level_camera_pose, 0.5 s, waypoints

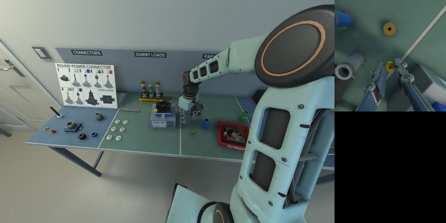R 111 529 445, 0 100 0, -67 0 -74, 18. Camera 590, 0 72 69, 100 0 0
R528632361500600500433500426018

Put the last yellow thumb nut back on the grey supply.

R527611361499600500511500401011
